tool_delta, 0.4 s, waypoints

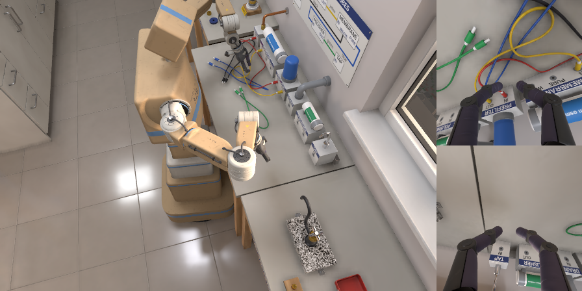R 143 1200 679, 38 92 4, -33 9 94, 23, tips 0 -20 146, 0 20 147. L 94 1197 1234, 39 92 4, 15 -10 98, 23, tips 0 21 146, 0 -19 146. Base. Camera 1328, -5 85 52, 100 6 0

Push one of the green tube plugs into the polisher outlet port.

R500500500501500500501i500500500 L500500500500500500501t500500500i500500500 B497522634
